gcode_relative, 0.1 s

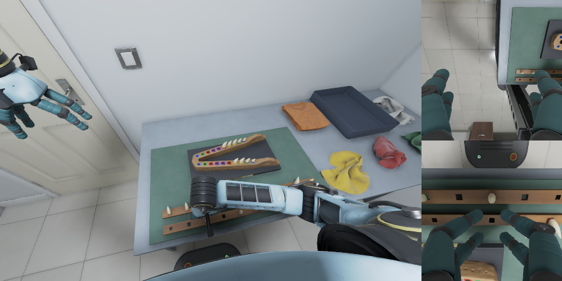R 282 -27 106, 7 -1 -100, -1 100 -1, 23, tips 19 -19 131, 19 20 131, -19 20 131, -19 -20 131. L 468 302 430, 0 0 -100, 0 -100 0, 112, tips 19 66 131, 19 -66 131, -19 -66 131, -19 66 131. Base. Head -12 52. Camera 126 -14 711, 60 -13 -79, -21 -98 0

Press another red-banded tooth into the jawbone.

T1 G91 G1 X-0.2 Y0.1 Z-0.4 A0.0 B0.0 C0.0 S22.5
T2 G91 G1 X0.4 Y-0.3 Z-0.1
